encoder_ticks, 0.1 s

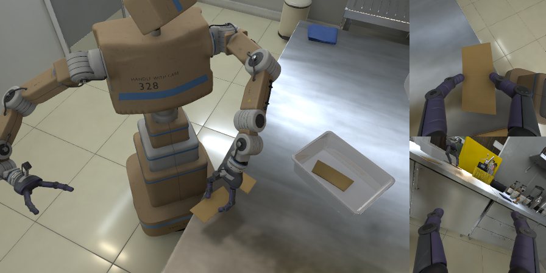R joints -27 60 24 78 -39 58 97, 371 -480 833, 73 68 -7, 64 -65 42, 126, tips 0 -74 146, 0 74 147. L joints 110 5 -129 60 -26 34 -172, 571 31 862, 19 -50 -84, -94 -34 -1, 47, tips 0 30 146, 0 -34 146. Torso joints 384. Camera 1054 -179 1809, -61 22 -76, 33 94 1
1739,2731,2320,2932,1607,2711,3153,126,0,-74,146,0,74,147,3303,2105,583,2727,1756,2435,93,47,0,30,146,0,-34,146,384

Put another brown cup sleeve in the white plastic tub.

1738,2730,2321,2933,1607,2710,3153,126,0,-74,146,0,74,147,3337,2156,580,2775,1751,2438,83,33,0,14,141,0,-8,139,384
